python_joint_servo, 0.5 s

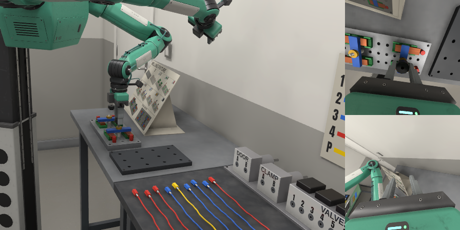R joints 94 32 -99 90 -35 39 -28, 630 40 449, -3 88 -48, 83 -25 -51, 40. L joints 61 28 -112 123 48 -78 139, 308 69 92, 0 0 -100, 55 -84 0, 34. Torso joints 916. Base. Camera 727 -1286 549, -14 95 -29, 98 16 6
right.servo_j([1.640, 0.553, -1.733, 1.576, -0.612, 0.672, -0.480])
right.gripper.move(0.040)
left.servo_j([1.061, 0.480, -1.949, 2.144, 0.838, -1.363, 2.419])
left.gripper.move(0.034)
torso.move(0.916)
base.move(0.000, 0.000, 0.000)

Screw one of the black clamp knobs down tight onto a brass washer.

right.servo_j([1.639, 0.552, -1.732, 1.575, -0.612, 0.673, -0.481])
left.servo_j([1.045, 0.479, -1.955, 2.121, 0.822, -1.348, 2.410])
left.gripper.move(0.024)
